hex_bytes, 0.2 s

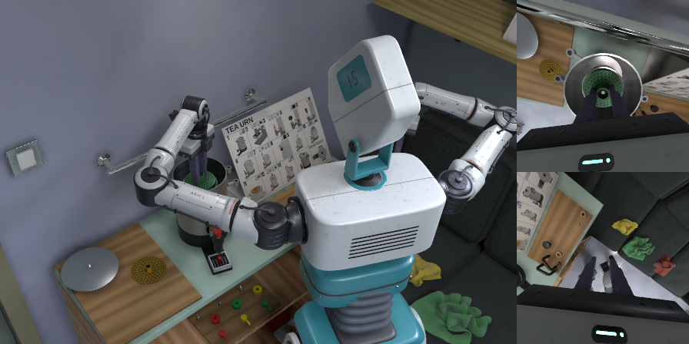R 423 1096 1351, 0 100 0, 92 0 -38, 32. L -168 1146 1310, 0 100 0, 47 0 88, 30. Base. Camera 1384, 1 65 76, 100 -1 0

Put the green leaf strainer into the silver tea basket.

800800800800800800BF1800800800800800800DB9800800800
